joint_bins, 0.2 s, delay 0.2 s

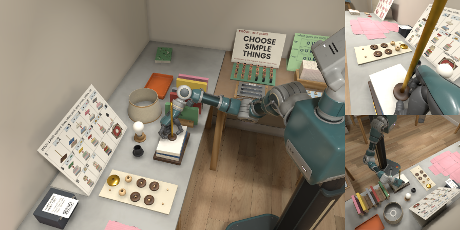R joints -6 38 31 93 75 -83 -21, 421 -408 76, -8 41 -91, 98 17 0, 29, tips 16 17 107, 16 77 107, 6 44 64, -10 42 58, -22 42 52. Torso joints 720. Base. Camera 614 440 1054, -16 -70 -69, -97 24 -1

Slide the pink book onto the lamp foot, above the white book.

129 130 129 128 129 127 128 87 128 128 128 128 128 128 128 128 129 128 127 129 128 128 129 128 128 128 128
